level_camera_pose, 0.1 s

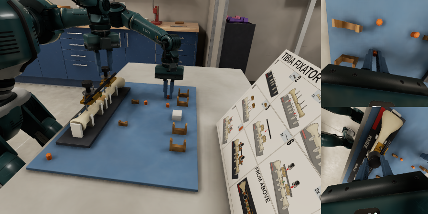R -200 234 730, -1 100 0, 83 0 55, 30. L 39 358 772, -1 99 -11, -99 0 15, 11. Base. Camera 1225, 1 47 88, 100 -2 0
R450558433499600500583500555030 L510590443499599489401500515011 B500500500

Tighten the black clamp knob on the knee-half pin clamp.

R450558433500600500598500521000 L510590443499599489401500515000
